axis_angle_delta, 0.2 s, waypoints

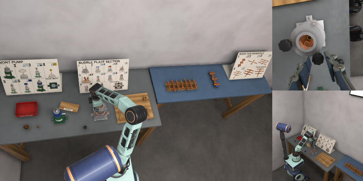R 464 85 186, 0 0 -100, -99 -13 0, 34. Base. Camera -142 161 1598, 44 -25 -86, -20 -96 18

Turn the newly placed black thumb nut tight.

position: 0.0 0.0 0.0; rotation: 0.00 0.00 1.00 49.6
base: 0.0 0.0 0.0
